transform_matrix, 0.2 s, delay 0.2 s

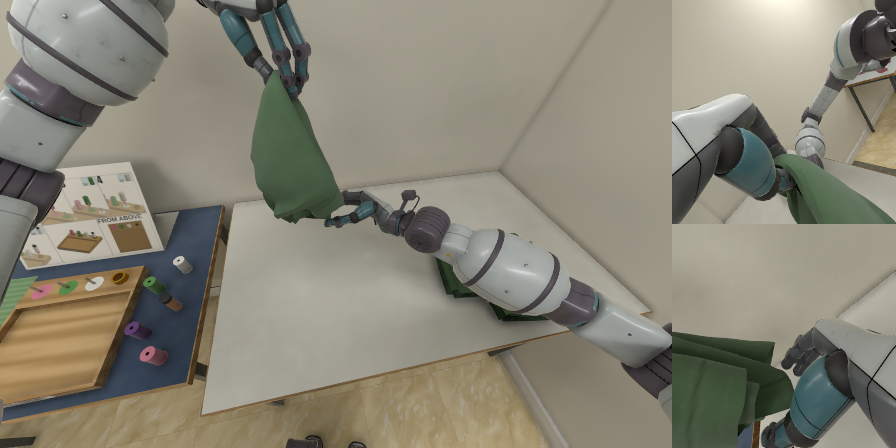R 622 66 211, -14 97 -21, 97 9 -24, 83, tips 21 6 153, 30 110 155, 6 110 154. L 601 134 526, -14 -40 -91, 31 85 -42, 0, tips 21 -45 154, 25 -65 155, 6 -62 153. Base. Camera 193 8 661, 65 7 -76, 11 -99 0
right matrix: 0.215 0.967 -0.139 0.622 0.234 0.088 0.968 0.066 0.948 -0.241 -0.207 0.211; gripper: 0.083; thumb: 0.021 0.006 0.153; index: 0.030 0.110 0.155; middle: 0.006 0.110 0.154
left matrix: -0.942 0.305 -0.137 0.601 0.335 0.854 -0.397 0.134 -0.004 -0.420 -0.907 0.526; gripper: 0.000; thumb: 0.021 -0.045 0.154; index: 0.025 -0.065 0.155; middle: 0.006 -0.062 0.153
base: 0.000 0.000 0.000

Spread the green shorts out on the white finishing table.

right matrix: 0.215 0.967 -0.137 0.621 0.232 0.086 0.969 0.080 0.949 -0.240 -0.206 0.211
left matrix: -0.942 0.306 -0.137 0.601 0.335 0.854 -0.398 0.134 -0.004 -0.421 -0.907 0.527; thumb: 0.025 -0.074 0.142; index: 0.029 -0.044 0.146; middle: 0.007 -0.055 0.150
